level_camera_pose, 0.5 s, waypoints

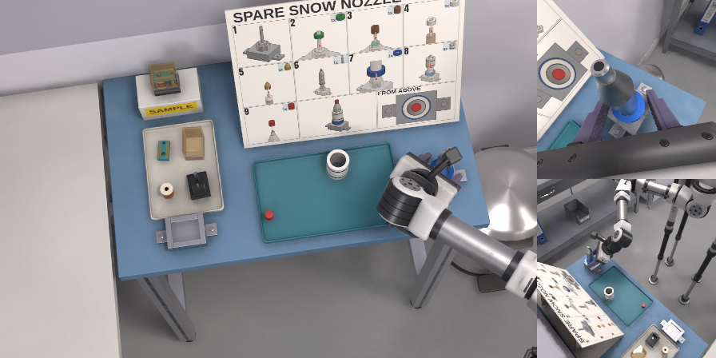R 255 1551 596, 42 73 53, 78 0 -62, 57. Camera 2465, -4 94 35, 100 4 0
R564888399542573553578500438057

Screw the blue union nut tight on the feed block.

R564888399494573568600500508057
